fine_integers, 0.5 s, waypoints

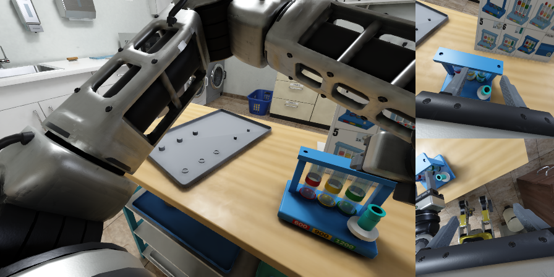R 360 -181 336, 0 0 -100, 1 -100 0, 110. L 455 17 186, 74 20 -64, 25 -97 0, 64. Base. Head 46 32. Camera 103 64 378, 60 61 -53, 71 -70 0
35988,-18137,33649,31404,101,-14,11000,45451,1746,18596,-27283,-3444,-12728,6444,0,0,0,7949,5534

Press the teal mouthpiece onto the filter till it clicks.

35997,-18135,33619,31400,99,-12,11000,45892,10207,27744,-27249,-3461,-12735,6432,-1,-1,5,7944,5534
